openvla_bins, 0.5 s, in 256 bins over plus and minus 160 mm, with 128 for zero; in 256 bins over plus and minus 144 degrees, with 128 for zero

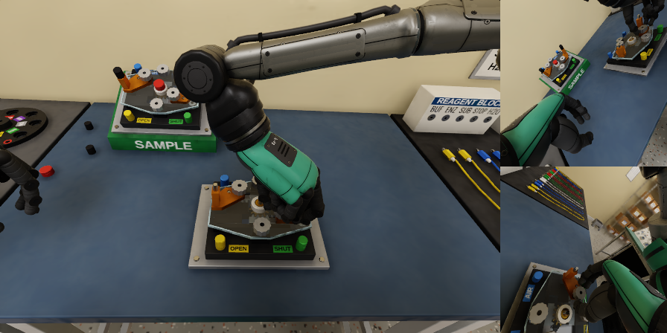R 51 62 375, -3 74 68, 93 27 -25, 30, tips 14 25 124, 24 69 125, 6 69 125, -10 40 63, -21 39 57. L -302 59 308, -6 73 68, -41 61 -68, 21, tips 15 -28 125, 24 -65 126, 6 -64 126, -10 -40 66, -22 -39 60. Base. Head -16 32. Camera 380, 6 -73 -68

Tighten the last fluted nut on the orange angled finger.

128 128 128 128 129 129 54 129 132 128 128 125 128 128 124 128 128 129 130 128 128 129 128 128 128 128 128 128 57 128 128 128 128 128 128 128 128 128 128 128 128 128 128 128 128 128 128 128 128
